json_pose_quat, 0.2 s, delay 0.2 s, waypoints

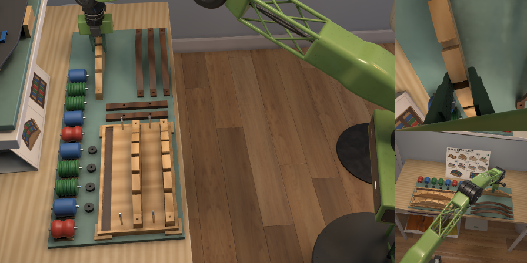R 1094 -331 849, 0 0 -100, -97 -26 0, 26. Base. Camera 527 1054 2001, 10 -67 -73, -99 -17 1
{"arm": {"position": [1.094, -0.331, 0.849], "rotation": [0.000, 0.792, -0.610, -0.001], "gripper": 0.026}, "base": [0.000, 0.000, 0.000]}

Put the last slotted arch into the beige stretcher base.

{"arm": {"position": [1.095, -0.332, 0.849], "rotation": [0.000, 0.792, -0.610, 0.000], "gripper": 0.013}, "base": [0.001, 0.000, 0.000]}
